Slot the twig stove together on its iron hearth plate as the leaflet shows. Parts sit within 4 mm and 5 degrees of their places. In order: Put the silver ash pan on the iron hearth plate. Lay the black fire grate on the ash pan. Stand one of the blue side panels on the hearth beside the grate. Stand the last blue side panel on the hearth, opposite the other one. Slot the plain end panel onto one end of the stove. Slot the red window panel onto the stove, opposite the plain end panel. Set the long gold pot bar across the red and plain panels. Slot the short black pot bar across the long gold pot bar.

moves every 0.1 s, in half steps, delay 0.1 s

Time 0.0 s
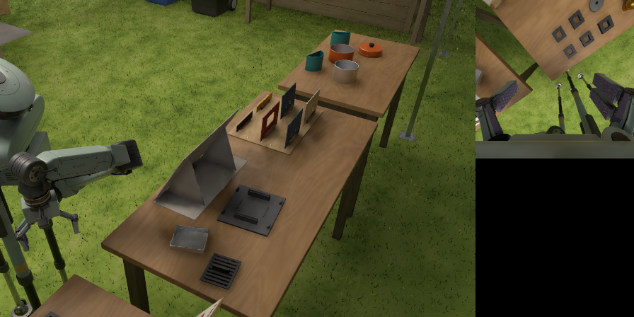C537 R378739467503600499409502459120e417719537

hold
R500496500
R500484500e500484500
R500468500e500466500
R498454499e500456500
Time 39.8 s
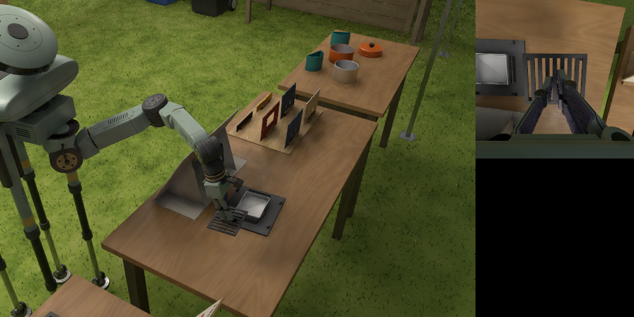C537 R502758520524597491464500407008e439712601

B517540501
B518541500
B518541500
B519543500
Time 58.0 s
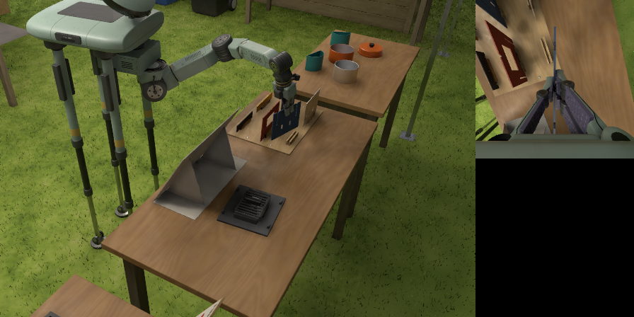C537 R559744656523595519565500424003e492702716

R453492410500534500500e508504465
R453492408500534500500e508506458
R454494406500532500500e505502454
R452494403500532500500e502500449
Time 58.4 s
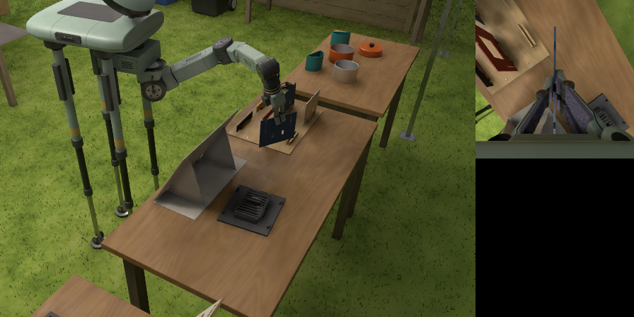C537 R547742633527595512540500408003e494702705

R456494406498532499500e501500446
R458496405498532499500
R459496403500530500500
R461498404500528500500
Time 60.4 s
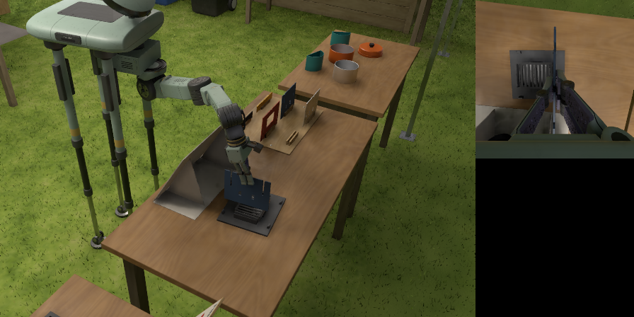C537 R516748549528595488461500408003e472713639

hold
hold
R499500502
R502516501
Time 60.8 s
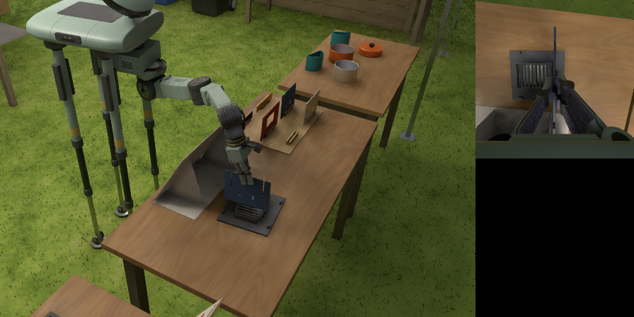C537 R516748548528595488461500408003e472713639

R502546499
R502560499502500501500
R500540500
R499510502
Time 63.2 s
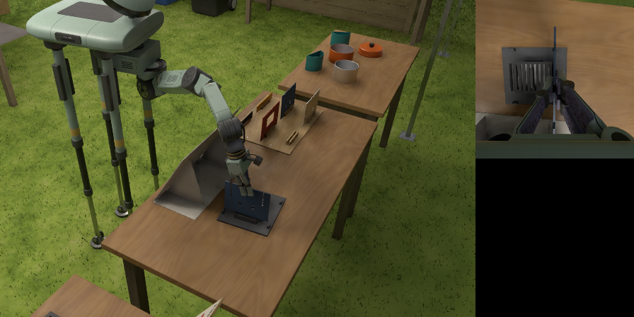C537 R517762548528596489461501408003e467704640

R498518499e512512503
R498516499e515512506
R499516502e513510506
R499516502
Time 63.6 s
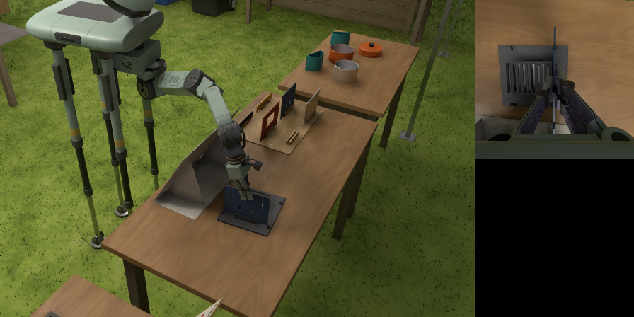C537 R517766548528596490461502408003e469707640

R500508500
hold
hold
hold
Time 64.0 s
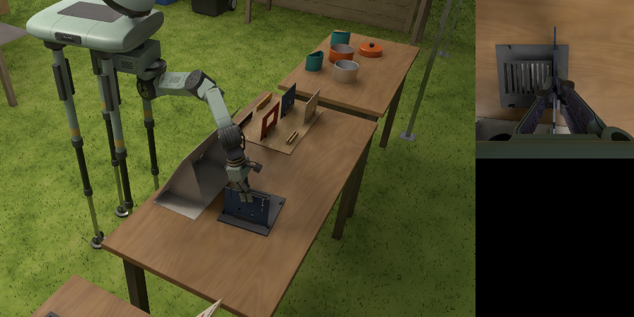C537 R517768548528596490461502408003e470708640

R499500502500500500513
hold
hold
hold
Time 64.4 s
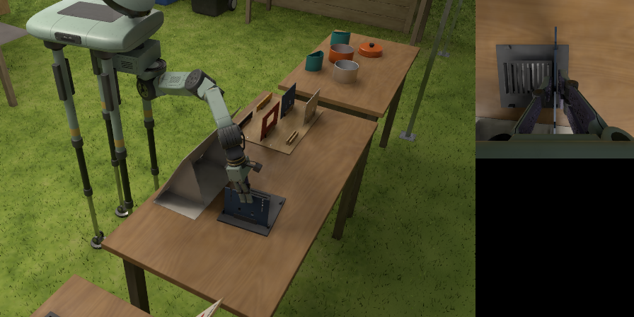C537 R517768549528596490461502408016e470708640

hold
hold
R500482500
R500450500e498500499
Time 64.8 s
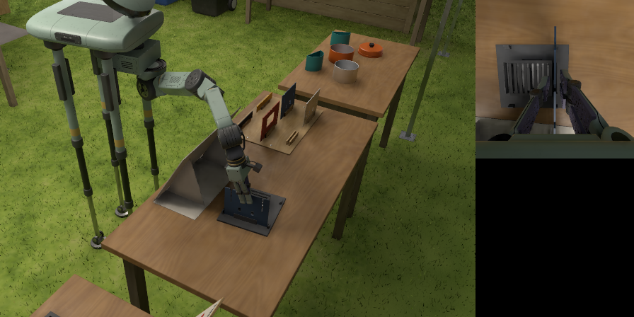C537 R517768549528596490461502408019e470708640

R512430510498498499515e508500508
R536436533e524498525
R559452554499498498500e537490544
R577476567e546494557
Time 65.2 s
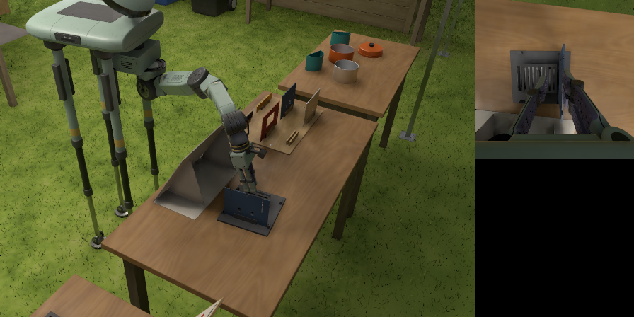C537 R521754553528595489462501407030e472707643

R581494573499498498500e549500564
R581504575499498498500e550506564
R581506575499498496500e545508563
R581508575499498496500e538508558
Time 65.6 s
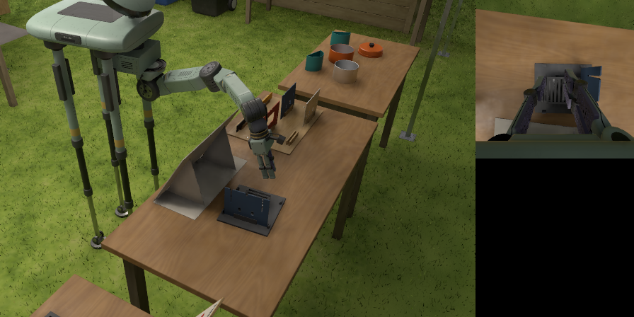C537 R539753569530595489463501407034e483707656

R578510576499496498500
R573508579499494498500
R570508584499494496500
R567508587499492496500e527510566
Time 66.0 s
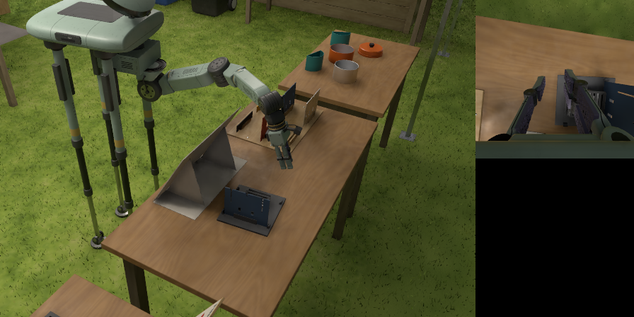C537 R556755586533594489466501406034e490708669

R564506591499488496500e525512567
R557508593499486498500
R551508598499486498500
R546506602499484496500e512502576
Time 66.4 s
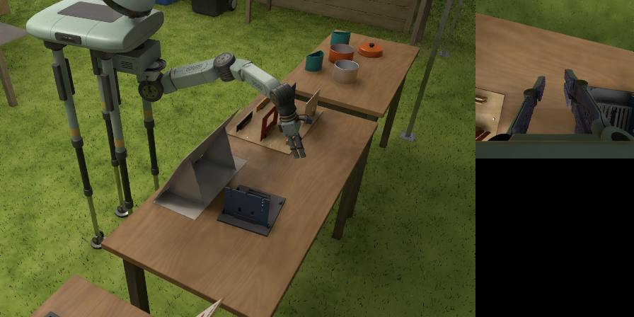C537 R569757606537593491475500403034e495709684

R542506603499482496500e512510576
R535506603499480498500e504504574
R528504606501478496500e499498570
R522504606501476496500e501512571
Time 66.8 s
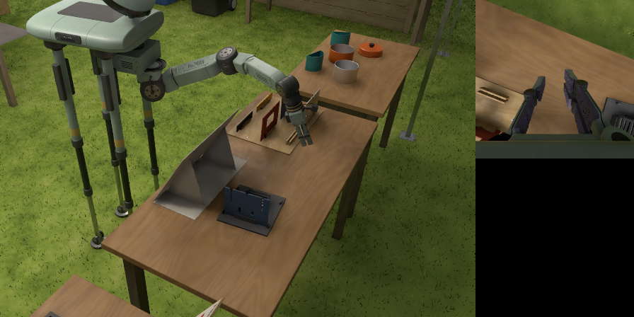C537 R579758633541591497491500400034e497710705

R520502607499474496500
R515502608501474498500
R510496611501472498500e488502565
R506494612501470496500e487510567
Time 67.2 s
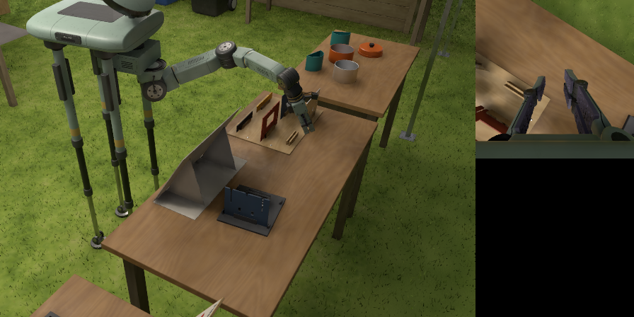C537 R582758653543590504508500400034e496711717

R504494611501470496500e483502562
R499492608501470498500
R494490610502468499500e478500554
R491488612503466497500e483512553
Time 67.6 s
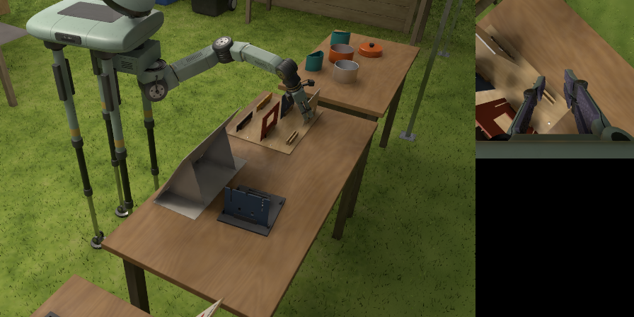C537 R582756678544589514531500405034e492711731

R490488609503464497500
R485484610502464499500
R482482607501466498500
R482484607501464498500
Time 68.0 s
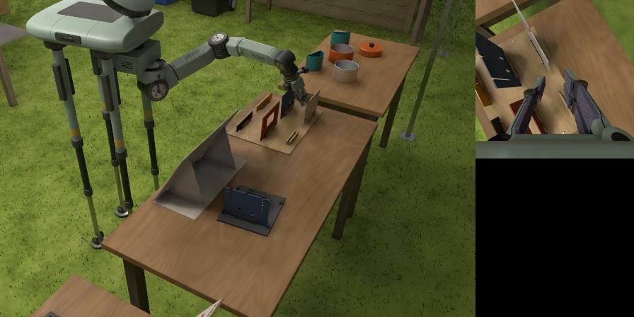C537 R579753702540588526555500416034e487711742

R482486609502462499500
R480488609504462499500
R480494609504464499500
R480502609502464499500
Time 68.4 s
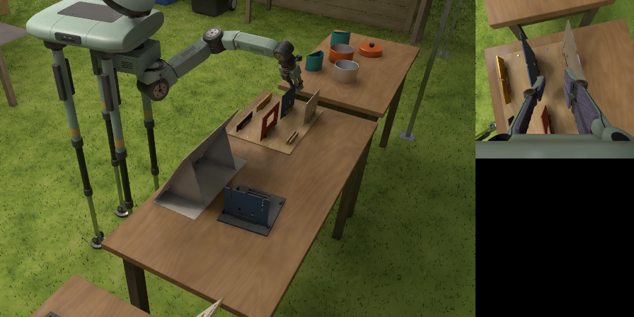C537 R575750726533587538576500435034e480708750

R482516595502468499500
R489530561502480499500
R495528532502490499500
R499514512502496501500
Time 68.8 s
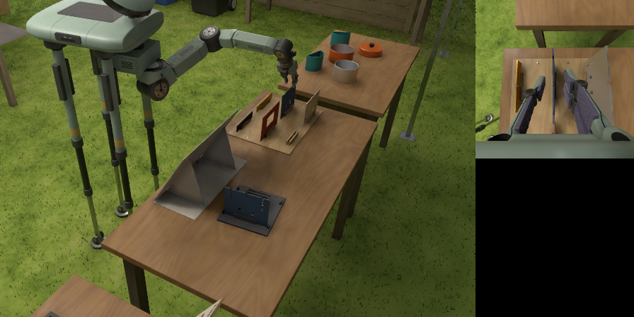C537 R572754744525586545587500451034e476709756

hold
hold
R502520494
R504538493
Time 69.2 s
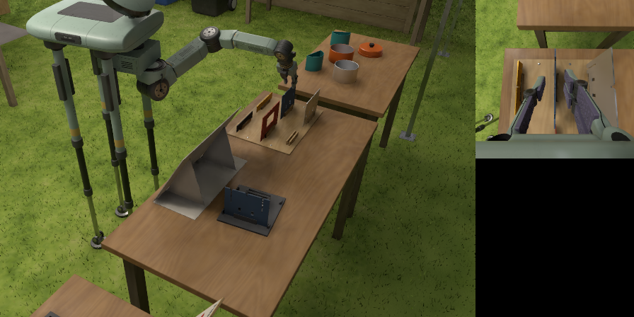C537 R572756744525585546588500452034e476710757

R504544495
R502540499
R500534500
R500528500
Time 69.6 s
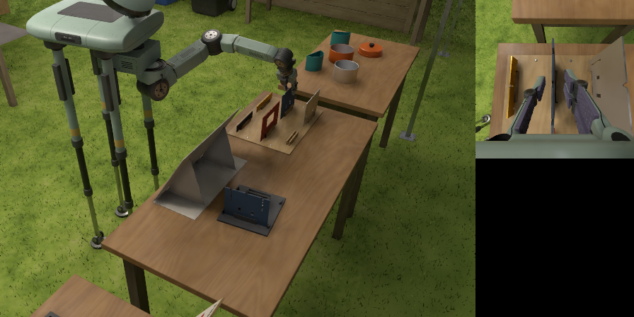C537 R572766743525585546588500452034e477714758

hold
R500502500
R501500498500500500466
R500500500
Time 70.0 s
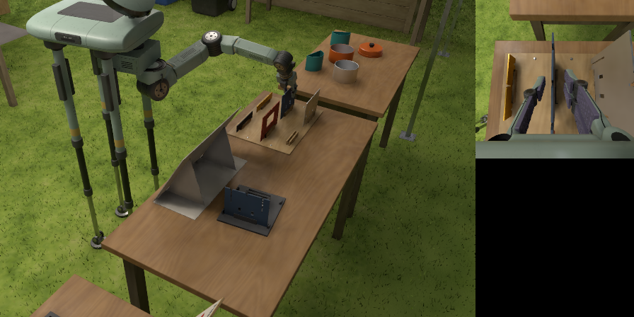C537 R572767743525585546588500452034e477715758

hold
hold
hold
hold
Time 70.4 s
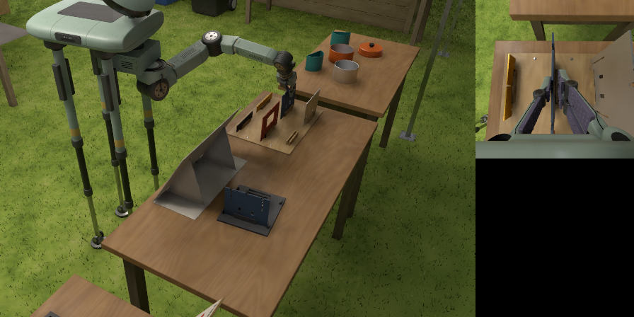C537 R572767743525586546588500452007e477715758

hold
hold
R500496500
R500474500
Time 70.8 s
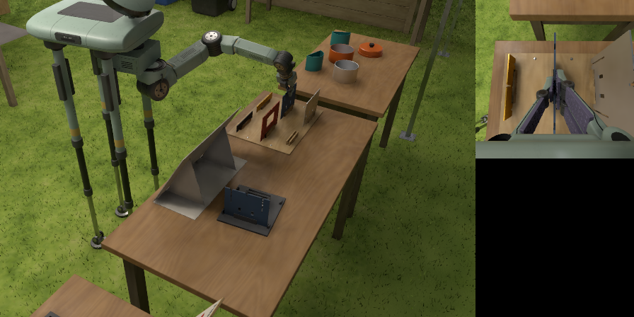C537 R572767743525586546588500452003e477715758

R498446499
R486426498
R476420495501500498500
R472436496
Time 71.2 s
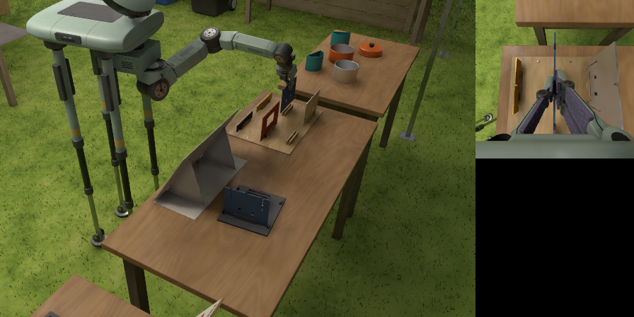C537 R571756743525586545588500452003e476711757

R474458497
R484482499
hold
hold
